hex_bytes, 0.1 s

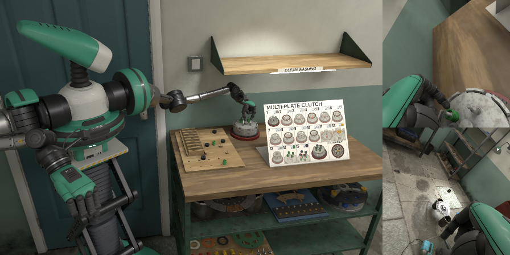R -252 523 567, 10 99 -9, 80 -13 -58, 5, tips 15 32 125, 16 61 126, 7 43 74, -10 40 66, -21 39 59. L 328 712 1557, 1 100 1, -92 2 -40, 13, tips 15 -27 124, 16 -67 125, 6 -44 73, -10 -41 64, -21 -39 59. Base. Camera 801, 0 44 90, 100 0 0

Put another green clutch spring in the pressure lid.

800800800800800800F278008008008008008008008008008008008008008008008008047BC800800800D5A80080080080080080080080080080080080080080080F800800800
